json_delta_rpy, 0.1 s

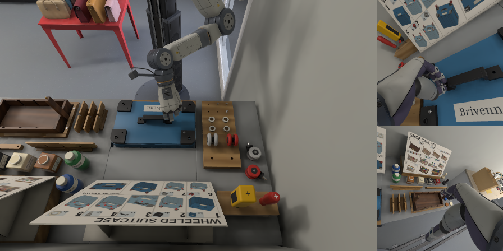R 446 68 466, 0 0 -100, 100 0 0, 96, tips 15 -12 123, 21 106 124, 4 106 125, -13 107 122, -28 104 102. L 346 446 69, -3 2 -100, -60 -80 0, 1, tips 15 -38 124, 24 -55 125, 6 -54 125, -10 -41 63, -21 -40 57. Base. Camera 618 762 723, -38 -30 -87, -63 78 1

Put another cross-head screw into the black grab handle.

{"left": {"position": {"x": 0.2, "y": -0.2, "z": -1.4}, "grip": 0.00}}
